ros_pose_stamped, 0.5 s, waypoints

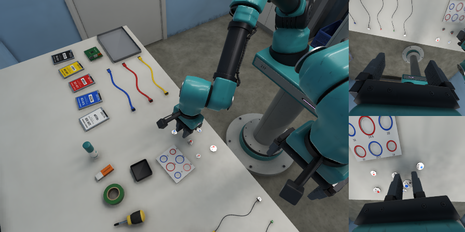R 745 -24 47, 18 3 -98, 16 -99 0, 23. L 690 283 294, 0 0 -100, 0 -100 0, 94. Camera 967 275 702, -29 -47 -83, -84 54 -1
right_pose: {position: {x: 0.7452, y: -0.0236, z: 0.0473}, orientation: {x: -0.993, y: -0.081, z: -0.090, w: 0.006}}
right_gripper: {position: 0.0235}
left_pose: {position: {x: 0.6899, y: 0.2830, z: 0.2944}, orientation: {x: 1.000, y: 0.000, z: 0.000, w: 0.000}}
left_gripper: {position: 0.0940}

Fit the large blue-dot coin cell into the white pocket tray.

right_pose: {position: {x: 0.8135, y: 0.0472, z: 0.0361}, orientation: {x: -0.992, y: -0.082, z: -0.093, w: 0.005}}
right_gripper: {position: 0.0178}
left_pose: {position: {x: 0.6901, y: 0.2832, z: 0.2943}, orientation: {x: 1.000, y: 0.000, z: 0.000, w: 0.001}}
